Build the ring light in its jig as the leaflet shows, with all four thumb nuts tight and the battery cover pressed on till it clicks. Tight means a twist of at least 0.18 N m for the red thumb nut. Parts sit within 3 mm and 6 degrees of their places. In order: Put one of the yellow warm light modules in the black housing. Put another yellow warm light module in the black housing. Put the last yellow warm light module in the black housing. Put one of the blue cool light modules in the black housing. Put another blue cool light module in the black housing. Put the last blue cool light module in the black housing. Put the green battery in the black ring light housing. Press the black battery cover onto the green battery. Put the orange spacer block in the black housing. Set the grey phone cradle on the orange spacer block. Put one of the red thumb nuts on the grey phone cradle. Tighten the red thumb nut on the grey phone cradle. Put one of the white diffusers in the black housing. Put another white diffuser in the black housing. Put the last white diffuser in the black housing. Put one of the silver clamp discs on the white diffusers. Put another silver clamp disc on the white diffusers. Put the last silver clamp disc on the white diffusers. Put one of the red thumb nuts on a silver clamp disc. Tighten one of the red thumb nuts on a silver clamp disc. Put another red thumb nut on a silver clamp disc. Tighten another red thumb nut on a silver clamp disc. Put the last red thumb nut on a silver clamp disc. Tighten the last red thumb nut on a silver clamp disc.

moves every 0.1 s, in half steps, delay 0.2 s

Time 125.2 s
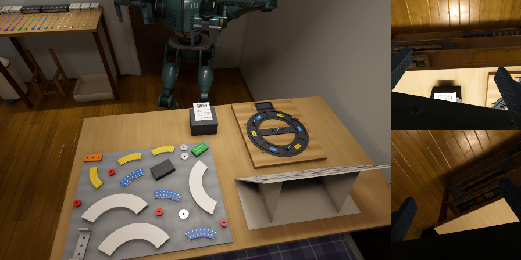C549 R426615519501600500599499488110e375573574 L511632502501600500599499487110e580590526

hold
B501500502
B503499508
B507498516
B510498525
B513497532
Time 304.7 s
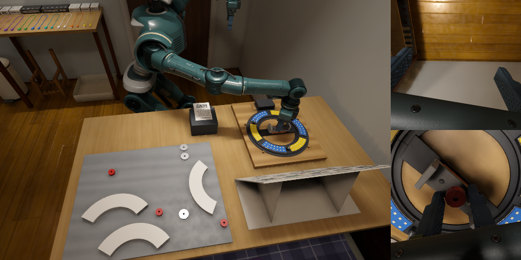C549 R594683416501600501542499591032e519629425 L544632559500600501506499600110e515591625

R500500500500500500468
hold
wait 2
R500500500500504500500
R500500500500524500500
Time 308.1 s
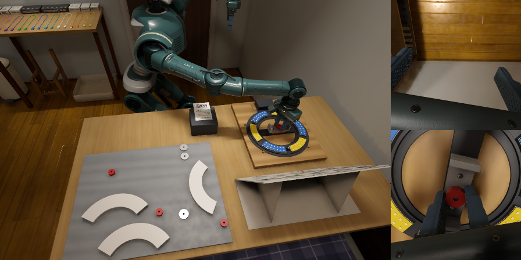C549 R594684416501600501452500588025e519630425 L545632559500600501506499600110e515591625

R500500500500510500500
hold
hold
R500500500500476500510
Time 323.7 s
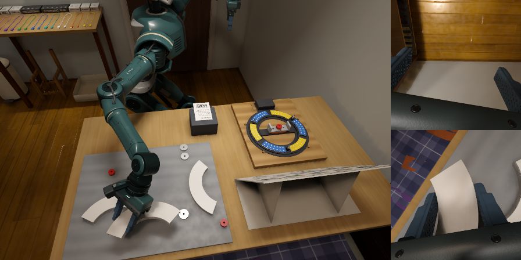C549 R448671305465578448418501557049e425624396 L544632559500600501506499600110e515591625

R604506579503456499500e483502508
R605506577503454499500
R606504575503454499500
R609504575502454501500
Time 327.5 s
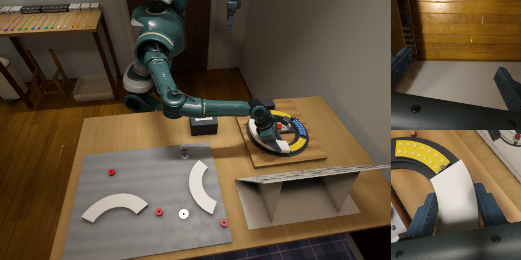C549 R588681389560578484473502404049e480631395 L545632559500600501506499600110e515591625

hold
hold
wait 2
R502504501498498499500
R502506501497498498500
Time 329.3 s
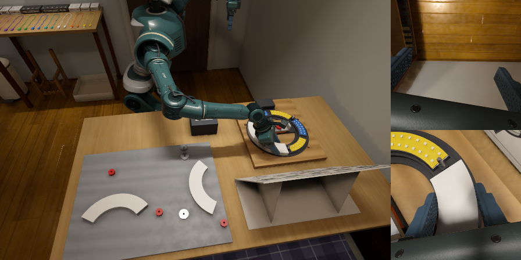C549 R588686389560578484473501404049e480633395 L545632559500600501506499600110e515591625

hold
R500502500500500500519
hold
hold
hold
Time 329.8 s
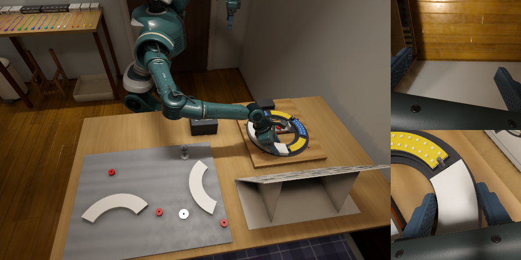C549 R588686389561578484473501404059e480633395 L545632559500600501506499600110e515591625

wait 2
R500494500
R500486500
R500470500499500502500
R500448500501500503500
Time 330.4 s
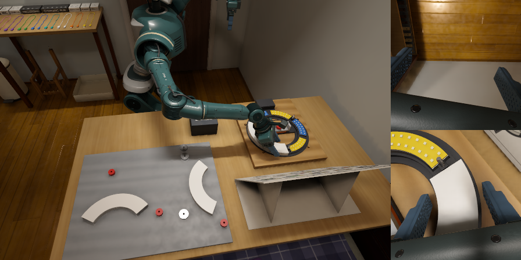C549 R588686389561578484473501404068e480633395 L545632559500600501506499600110e515591625

R497438498501500503500
R487450494501500503500
R467470484501500506500
R440488472504502509500
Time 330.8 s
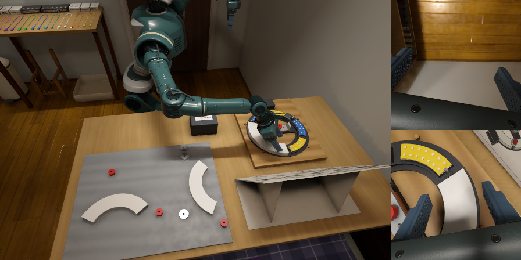C549 R588675389560579484473501404068e479630395 L545632559500600501506499600110e515591625

R416498462504502512500
R399502454503502514500
R388502449505502515500
R385502447507502516500
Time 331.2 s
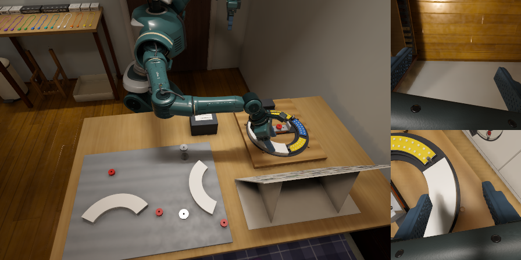C549 R575671383555582485472501404068e470628392 L545632559500600501506499600110e515591625

R385502447504502517500
R385502447504502517500
R388502449506500518500e429494505
R385502447506500518500e436500508
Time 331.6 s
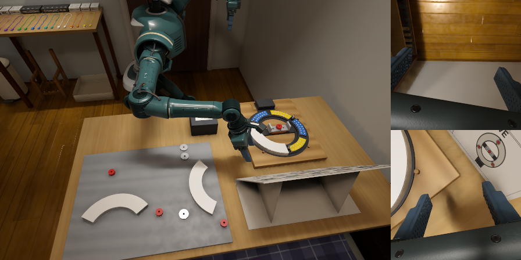C549 R550672371545588486470500404068e451626390 L545632559500600501506499600110e515591625

R386502448505502515500e439500511
R385502450505502515500e441496515
R385502450504502517500e448496515
R385502447504502517500e459498512
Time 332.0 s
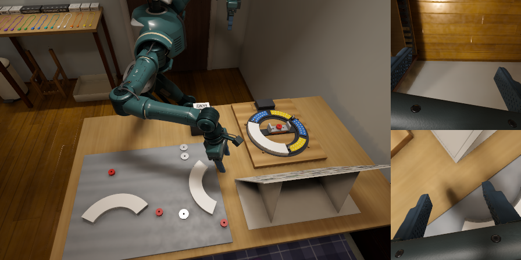C549 R525672359534593489470500405068e436625392 L545632559500600501506499600110e515591625

R386500448507502516500
R386502448507502516500
R386502448505502515500
R386500448505502515500e484494507
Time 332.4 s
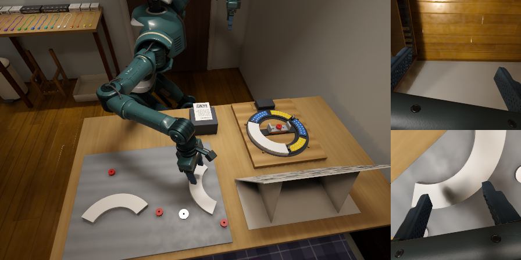C549 R500672347522597492469499405068e426624396 L544632559500600501506499600110e515591625

R385500450504502517500e492496502
R390500450505502515500e496498502
R393500452505502515500e507496497
R412502459504502512500
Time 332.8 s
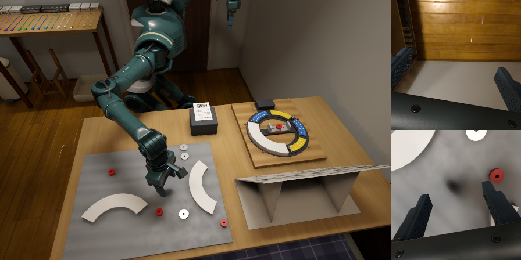C549 R474672336511599496468499405068e422623397 L544632559500600501506499600110e515591625

R436500470503500511500
R466498483
R485500493
R495500497
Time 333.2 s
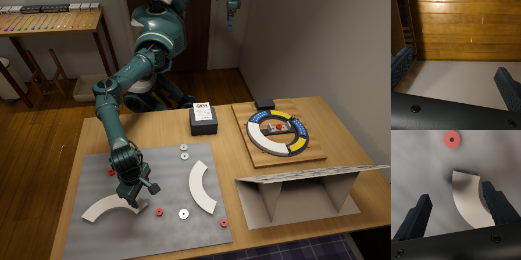C549 R455672327502600499467500406068e424622397 L545632559500600501506499600110e515591625

hold
hold
hold
hold
R500506500500500500494
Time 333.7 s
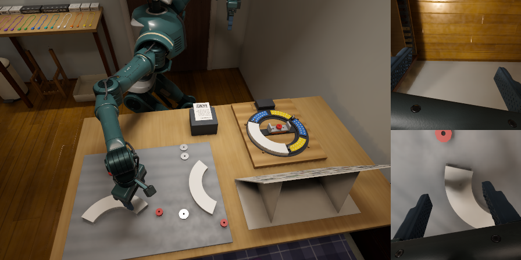C549 R453672326501600499467499406068e424622396 L545632559500600501506499600110e515591625

R494514501
R479528508
R465540514500502500500
R465548514
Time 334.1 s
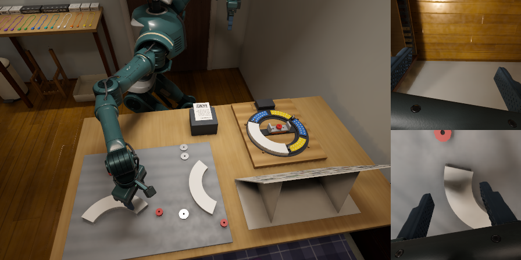C549 R452675326501600499467499406062e424622397 L545632559500600501506499600110e515591625

R475552510
R487550506
R494544501e501520498 Le500498500
R500530500
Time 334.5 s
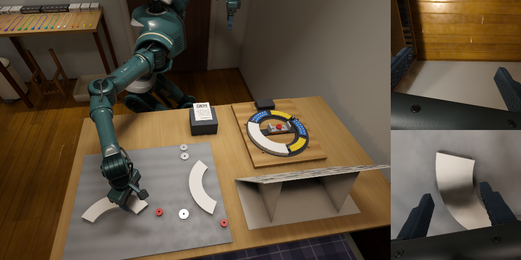C549 R445685328501600499466499406062e418624399 L544632559500600501506499600110e515591625

R501516498
R500506500
hold
hold
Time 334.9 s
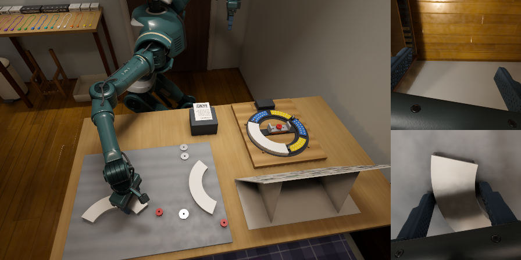C549 R445691328501600499466499406062e418627399 L545632559500600501506499600110e515591625

hold
R500500500502500501460
R500500500502500501460
R500500500500500500460
R500500500500500500460
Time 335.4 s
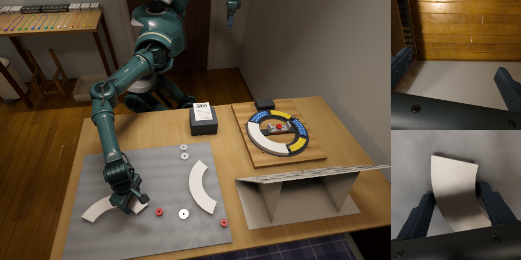C549 R445691328501600499466500406057e418627399 L544632559500600501506499600110e515591625

R500500500500500500490
R500500500500500500490
R500500500500500500490
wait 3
R500496500
R500488500
R500468500
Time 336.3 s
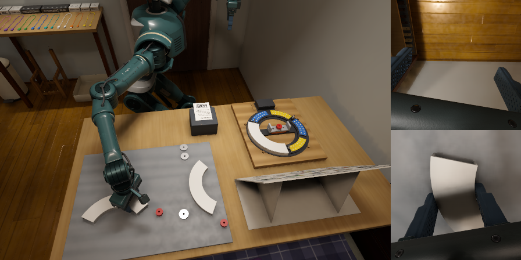C549 R445691328501600499466500406049e419627399 L545632559500600501506499600110e515591625

R500444500
R500428500
R500424500
R500436500e503484499
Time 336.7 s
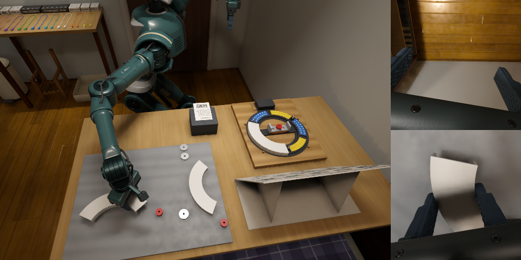C549 R445684328501600499466500406049e418624399 L545632559500600501506499600110e515591625

R500462500e503494499
R500484500e503496499
R500494500
hold
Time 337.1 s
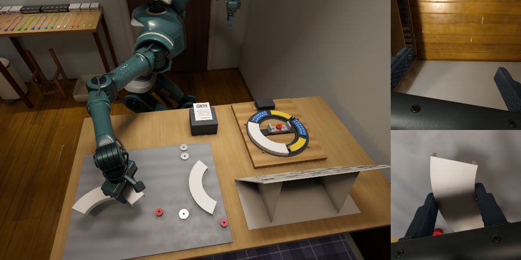C549 R445671329501600499466500406049e418621399 L545632559500600501506499600110e515591625

hold
hold
B503501498
B513504491
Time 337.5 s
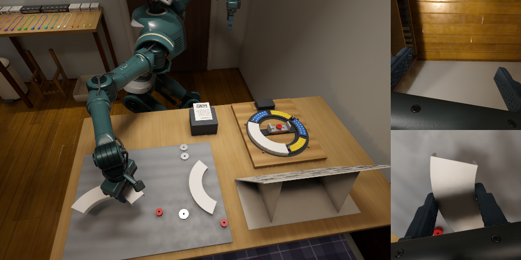C549 R445670329501600499466500406049e418620399 L545632559500600501506499600110e515591625

B527508482
B541512474
B550515468
B554516465
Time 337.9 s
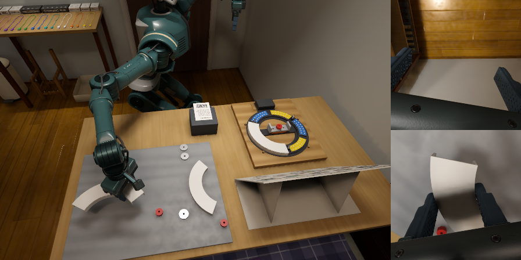C549 R445670331501600499463500407049e421620402 L554632557500600501510499600110e523591625

B555515464
B553514465
B545513471
B534510477
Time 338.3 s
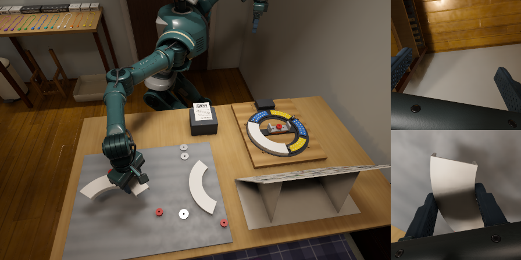C549 R449670337501600499453500412049e432620410 L581632550500600501520499598110e557591620

B521506486
hold
hold
hold
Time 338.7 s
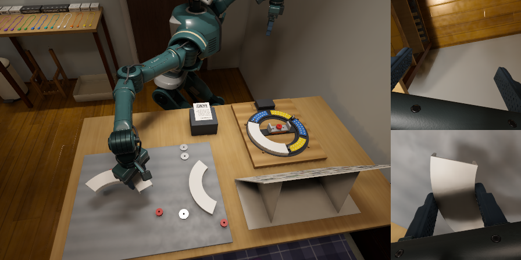C549 R451670339500600499447500415049e439620414 L596632544500600501526499596110e580591615

hold
hold
hold
R500498500
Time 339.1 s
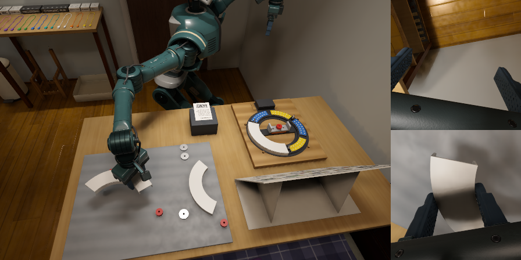C549 R451670339501600499448500415049e439620414 L595632544500600501526499597110e580591615

R506490501500502500500
R516482505500506500500
R536482513500514500500
R561488519499522502500
R586494528501530503500
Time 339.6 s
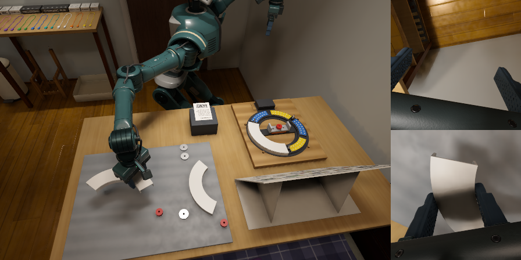C549 R453668340501600499446500416049e439619414 L596632544500600501526499597110e580591615

R604498534500538500500
R612500536500542500500e511508490
R612500536500542500500
R616500537500542500500
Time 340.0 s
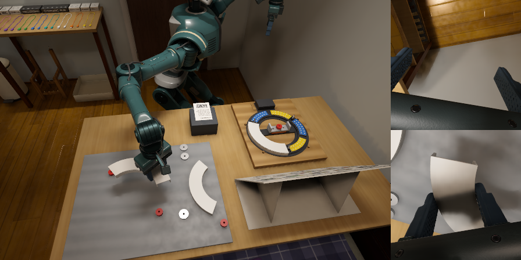C549 R471667346499600499428499430049e439618415 L596632544500600501526499597110e580591615

R616500537502542501500
R616500537500542500500
R614500536500542500500
R613500538500542500500
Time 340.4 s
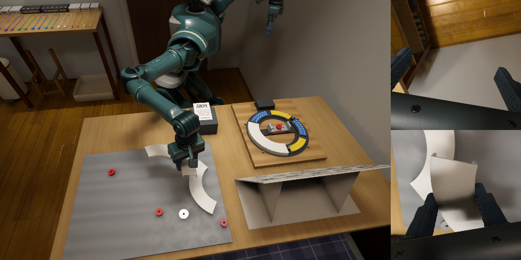C549 R496667355499600500410499456049e445619410 L596632544500600501526499597110e580591615

R613500538500542500500
R616500537500544500500
R614500536501544498500
R614500536500542500500
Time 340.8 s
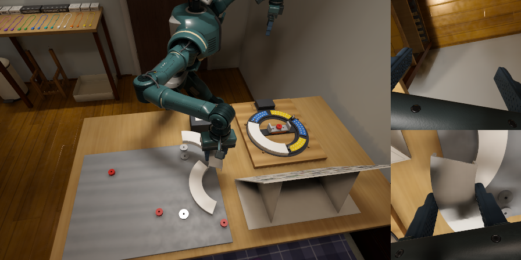C549 R521667363499600500401499487049e458622403 L596632544500600501526499597110e580591615

R613500538498542499500
R615500539498542499500
R613500538500542500500e603518493
R614500536500542500500e605508502
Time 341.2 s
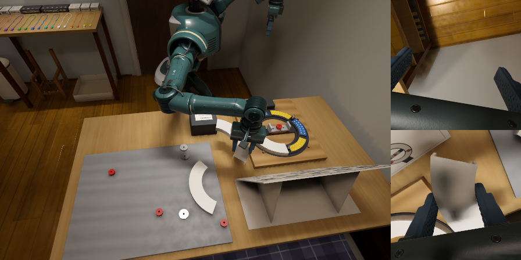C549 R547667372500600501402499520049e478628397 L596632544500600501526499597110e580591615

R616498537498542499500e609510511
R613500538498542499500e608510520
R613500538498540499500e607500529
R614498536498538499500
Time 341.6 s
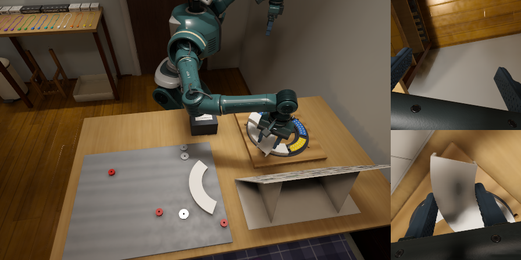C549 R572667380500600502414499550049e502631398 L596632544500600501526499597110e580592615

R610500535498536499500
R599506531499530497500
R581514525498520496500
R554530515498510499500
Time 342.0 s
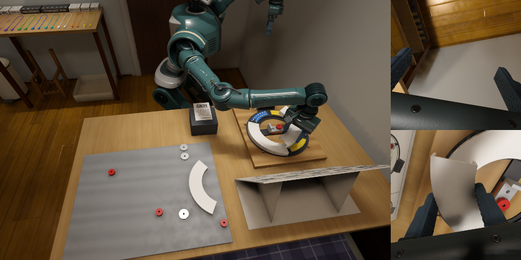C549 R598667389500600502433499574049e527630407 L596632544500600501526499597110e580591615

R530542509498504499500
R512536503
R503520499
hold
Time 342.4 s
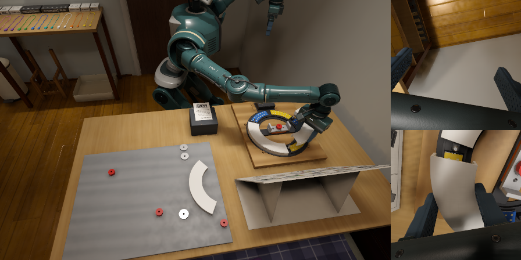C549 R610673394500600501440500580049e539630415 L596632544500600501526499597110e580591615

hold
R500500500
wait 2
R500504500
R500508500
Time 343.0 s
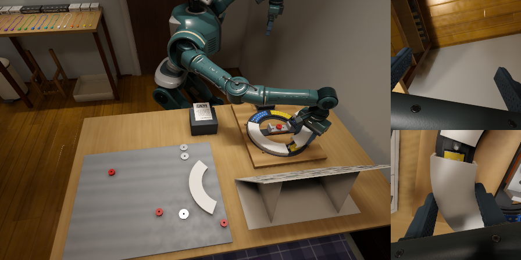C549 R611676394501600501440500580049e539631415 L596632544500600501526499597110e580591615

R498518499
R498526499502500501500
R500530500
R500528500
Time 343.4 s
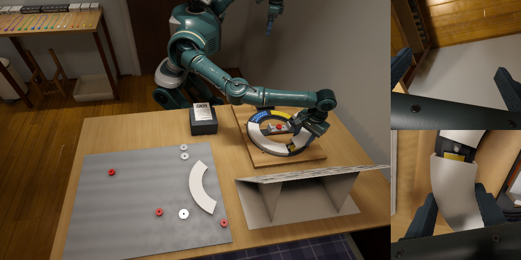C549 R611679393501600501440500580049e539633415 L596632544500600501526499597110e580591615

R500520500
R500510500
R500504500
hold
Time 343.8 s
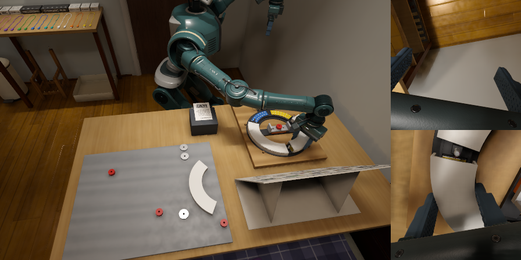C549 R611684393501600501440499580049e539635415 L596632544500600501526499597110e580591615

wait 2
R500500500
R500504500498502499500
R497506501
R497508501497500501500
R500508500
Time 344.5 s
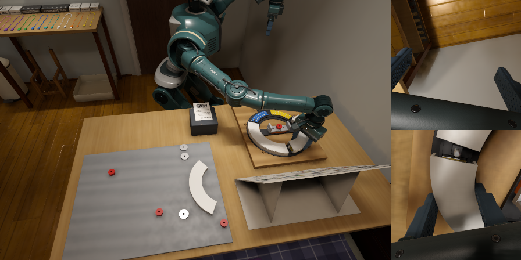C549 R611685393501600501441500581049e538636415 L596632544500600501526499597110e580591615

R502506501
R500506500
R500506500
R502506501
